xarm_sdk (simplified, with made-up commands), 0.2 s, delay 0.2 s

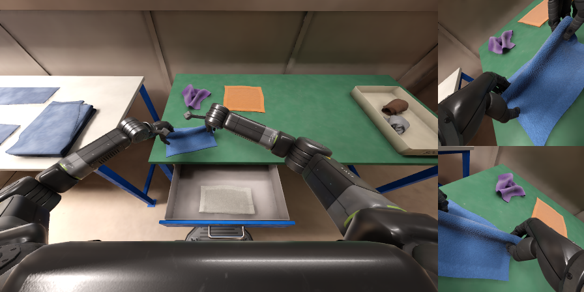R 543 51 872, 0 14 -99, 100 2 0, 0, tips 16 45 122, 19 61 125, 4 60 125, -12 54 122, -28 56 109. L 517 245 840, 4 -11 -99, -99 15 -6, 36, tips 15 -21 124, 21 -72 125, 4 -72 125, -12 -73 121, -27 -74 110. Base. Head 0 54. Camera 73 2 1414, 57 0 -82, 0 -100 0
right.set_servo_cartesian([542.9, 51.2, 871.6, 179.9, -8.1, 91.0])
right.set_gripper_position(2)
right.move_thumb(15.9, 45.4, 121.5)
right.move_index(19.0, 61.0, 125.4)
right.move_middle(4.1, 60.2, 125.0)
right.move_ring(-12.4, 54.4, 121.6)
right.move_little(-27.6, 56.4, 109.5)
left.set_servo_cartesian([516.9, 245.0, 840.1, -176.8, -5.9, -99.2])
left.set_gripper_position(322)
left.move_thumb(15.1, -21.0, 124.4)
left.move_index(20.9, -72.5, 125.4)
left.move_middle(4.0, -72.1, 125.5)
left.move_ring(-12.3, -72.5, 121.3)
left.move_little(-27.3, -74.4, 109.6)
base.move(0.0, 0.0, 0.0)
head.move(0.0, 54.3)

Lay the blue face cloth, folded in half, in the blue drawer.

right.set_servo_cartesian([543.0, 51.1, 871.5, 179.9, -8.1, 90.9])
right.set_gripper_position(0)
right.move_thumb(19.1, 70.1, 108.2)
right.move_index(19.6, 40.9, 117.4)
right.move_middle(4.7, 51.3, 121.5)
right.move_ring(-12.4, 54.3, 121.6)
right.move_little(-27.7, 56.4, 109.5)
left.set_servo_cartesian([516.6, 244.1, 834.9, -176.8, -5.9, -99.2])
left.set_gripper_position(319)
left.move_thumb(14.8, -21.9, 124.3)
left.move_index(20.9, -73.1, 125.4)
left.move_middle(4.0, -73.0, 125.5)
left.move_ring(-12.3, -72.6, 121.3)
left.move_little(-27.3, -74.1, 109.6)
base.move(-0.2, 0.0, 0.0)
